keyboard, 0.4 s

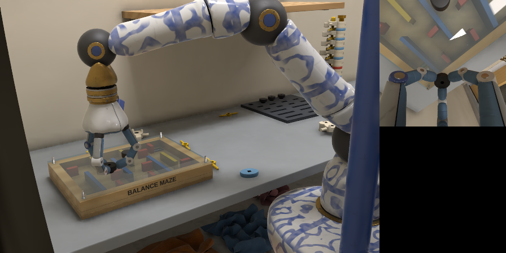R -177 350 782, 1 100 0, 77 -1 -63, 24, tips 0 -21 132, 17 10 132, -17 9 132. Base. Camera 433, -1 32 95, 100 3 0

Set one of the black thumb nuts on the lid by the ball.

> x16 B -1 46 0.0
